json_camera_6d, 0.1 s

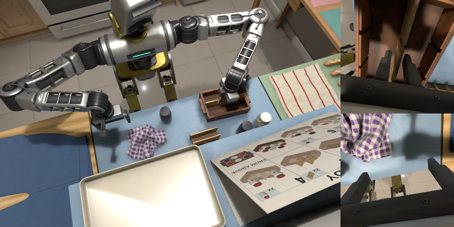R -233 44 935, 4 39 92, -96 27 -7, 110. L 264 -67 1072, 4 39 92, 24 89 -38, 22. Base. Camera 1849, -4 -39 -92
{"right": {"position": [-0.233, 0.044, 0.935], "rotation": [0.282, 0.879, -0.384, -0.959, 0.275, -0.074], "gripper": 0.110}, "left": {"position": [0.264, -0.067, 1.072], "rotation": [0.971, -0.232, 0.060, 0.237, 0.892, -0.384], "gripper": 0.022}, "base": [0.000, 0.000, 0.000]}

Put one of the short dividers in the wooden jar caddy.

{"right": {"position": [-0.233, 0.044, 0.935], "rotation": [0.282, 0.879, -0.384, -0.959, 0.275, -0.074], "gripper": 0.110}, "left": {"position": [0.264, -0.068, 1.069], "rotation": [0.971, -0.232, 0.060, 0.237, 0.892, -0.384], "gripper": 0.022}, "base": [0.000, 0.000, 0.000]}
